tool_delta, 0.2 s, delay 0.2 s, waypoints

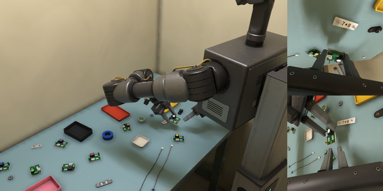R 230 869 1134, -69 72 5, 48 41 78, 13. L 153 879 1159, 57 82 -6, 59 -35 73, 44. Base. Camera 954, 0 54 84, 100 -1 0

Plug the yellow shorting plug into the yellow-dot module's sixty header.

R500522499483486462500 L506523524509503457490 B500500500
